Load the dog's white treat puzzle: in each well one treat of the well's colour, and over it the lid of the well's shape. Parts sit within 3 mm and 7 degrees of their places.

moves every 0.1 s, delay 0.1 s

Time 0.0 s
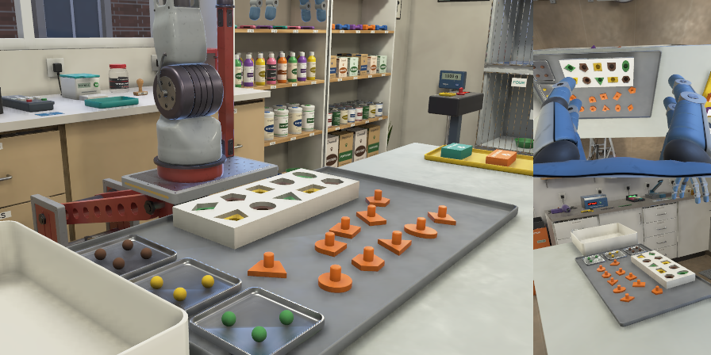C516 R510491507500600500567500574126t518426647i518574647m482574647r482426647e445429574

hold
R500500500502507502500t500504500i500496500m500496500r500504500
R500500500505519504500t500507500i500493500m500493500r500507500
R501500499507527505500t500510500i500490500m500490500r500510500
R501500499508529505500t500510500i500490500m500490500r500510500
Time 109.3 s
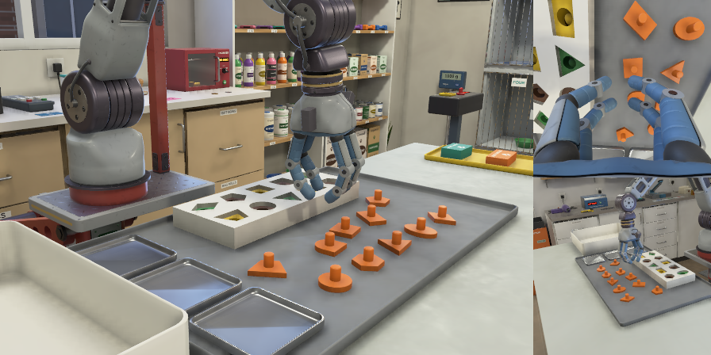C516 R524557446506600506583498445023t518478647i518517646m482517646r482483646e459442490

R509505497497500503500
R508507498498500503500
R506508498498501502500r500499500
R504509498498501502500
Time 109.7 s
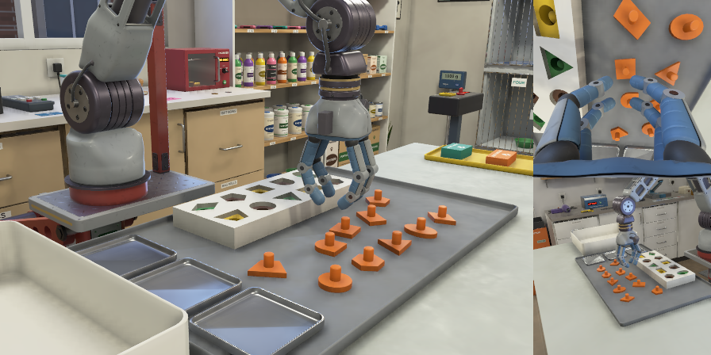C516 R528560445501600502583500444023t518480646i518519647m482519647r482481647e463445489

R502509499
R502509500
R501506500
R500504500
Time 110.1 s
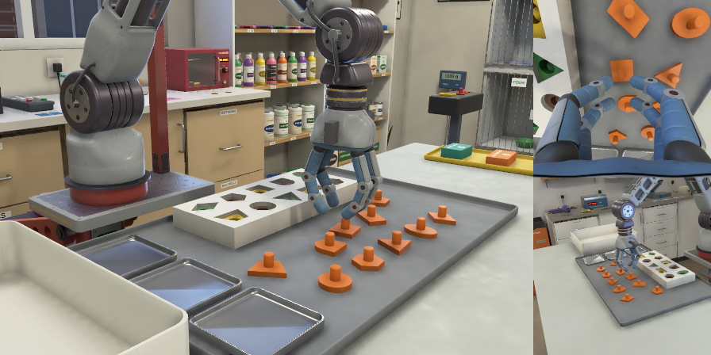C516 R529563445500600500583500444023t518480646i518519647m482519647r482481647e466446488

hold
R500501500
hold
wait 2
R500506501
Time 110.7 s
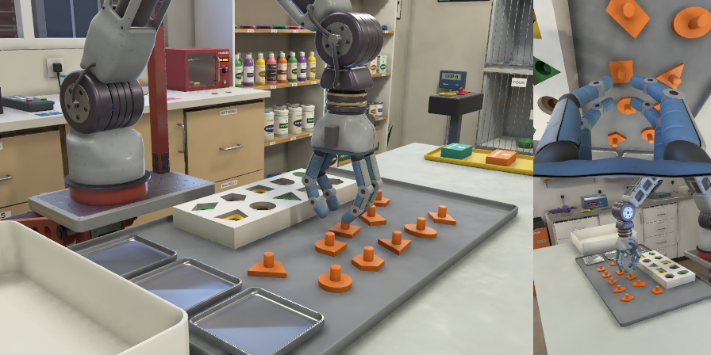C516 R529564444500600500583500444023t518480646i518519647m482519647r482481647e466446488

R500512501
R500514501
R500512500
R500507500
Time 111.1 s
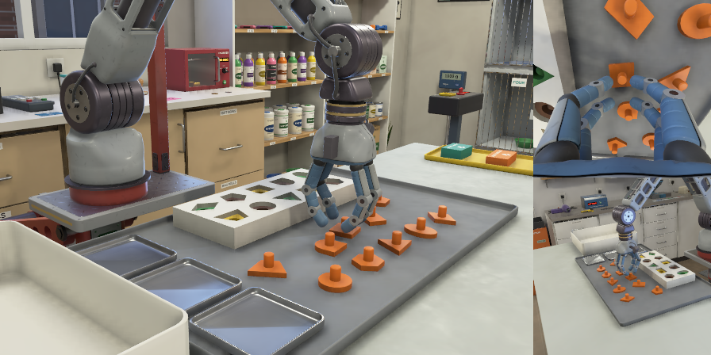C516 R529569445500600500583500444023t518480646i518519647m482519647r482481647e468448486

hold
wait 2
Rt500501500i500498500m500498500r500502500
Rt500504500i500495500m500495500r500505500
Rt500504500m500495500r500505500
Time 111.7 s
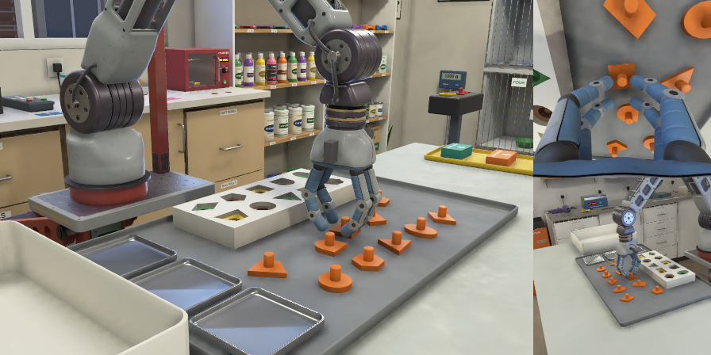C516 R529570445500600500583500444020t518482646i518517647m482518647r482482647e468448486

Rt500504500i500495500m500495500r500505500
Rt500504500i500495500m500495500r500505500
Rt500504500i500495500m500495500r500505500
Rt500500501i500499500m500498500r500502500
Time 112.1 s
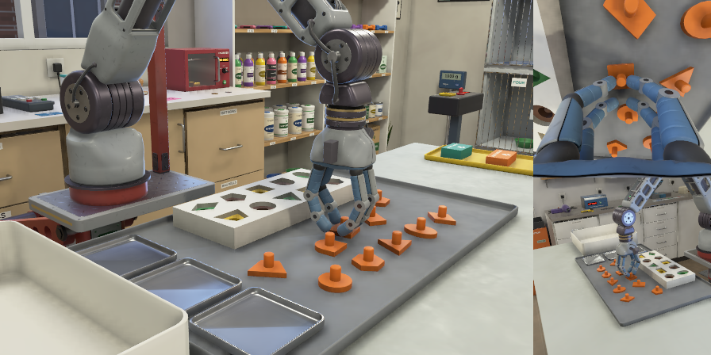C516 R529569445500600500583500444011t518486647i518513647m482512647r482488647e468448486

R500499500t500503499i500494498m500495498r500505498
R500493500t500507497i500489495m500491496r500508496
R499485501t500509495i500486493m500489494r500511494
R495477505t500509496i500487494
